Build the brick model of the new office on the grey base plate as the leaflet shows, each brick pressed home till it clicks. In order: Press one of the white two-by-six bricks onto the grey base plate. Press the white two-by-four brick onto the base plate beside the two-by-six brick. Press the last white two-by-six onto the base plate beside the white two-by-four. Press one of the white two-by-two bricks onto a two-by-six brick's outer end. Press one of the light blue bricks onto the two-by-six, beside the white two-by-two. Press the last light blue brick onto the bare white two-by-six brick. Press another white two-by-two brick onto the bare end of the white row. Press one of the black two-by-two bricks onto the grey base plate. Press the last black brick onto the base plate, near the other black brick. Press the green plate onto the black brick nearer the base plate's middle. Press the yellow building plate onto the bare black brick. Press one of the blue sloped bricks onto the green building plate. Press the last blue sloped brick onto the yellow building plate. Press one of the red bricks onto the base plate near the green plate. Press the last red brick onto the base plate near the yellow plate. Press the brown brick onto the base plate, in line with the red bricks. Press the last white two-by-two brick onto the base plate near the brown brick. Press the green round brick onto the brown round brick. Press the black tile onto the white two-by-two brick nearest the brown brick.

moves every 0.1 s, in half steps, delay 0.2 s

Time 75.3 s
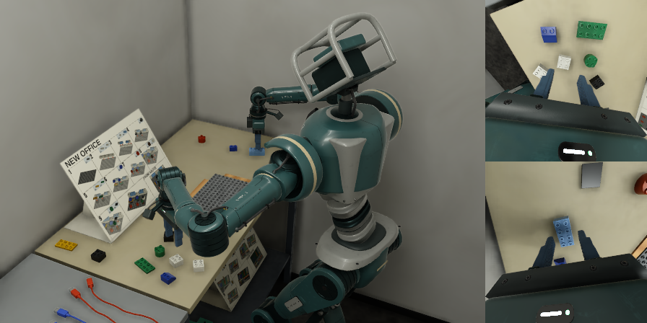C531 R518764713500600500502500400046e592700700 L453758550500600500439501579046e482690482

hold
hold
hold
L499500502
R499510502500502500500
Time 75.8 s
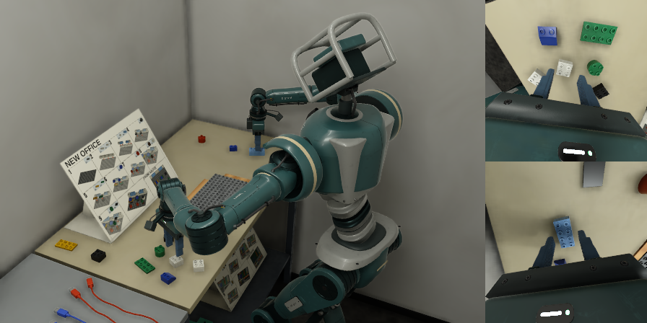C531 R518764713500600500502500400046e592700700 L452762550500600500437500578046e482690483

R498524504
R499532502
R500530500
R500522500
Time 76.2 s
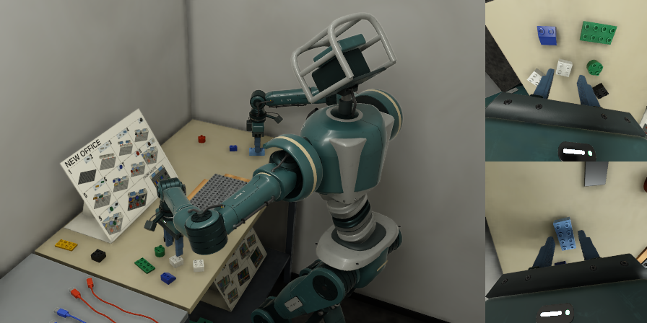C531 R518769713500600500501500400046e591702699 L452762550500600500437500578046e482690483

hold
hold
R500500500500500500460
R500500500500500500460
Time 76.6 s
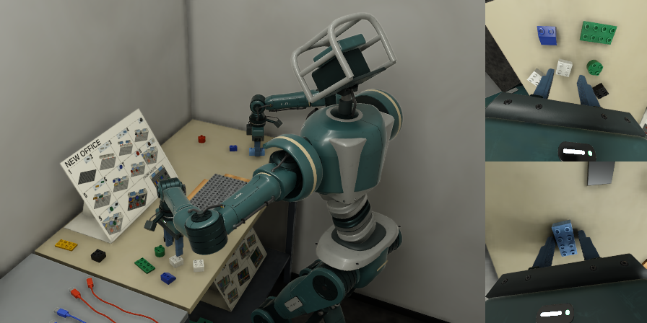C531 R518772713500600500501500400046e591703699 L452762550500600500437500578046e482690483

R500500500500500500460
R500500500500500500466
hold
hold
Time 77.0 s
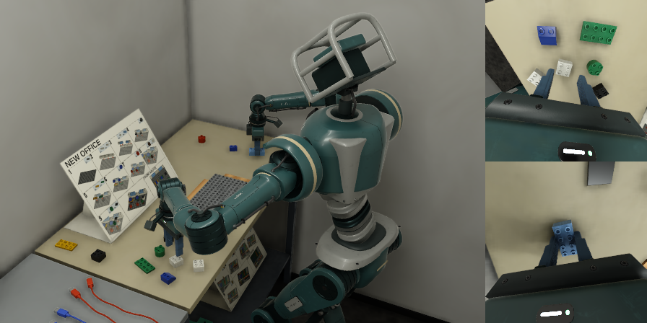C531 R518772713500600500501500400031e591703699 L452762550500600500437500578046e482690483

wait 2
R499476493500496500500
R497452481500492500500
R496446459500482500500
R494452439498470499500
R490462426499464497500
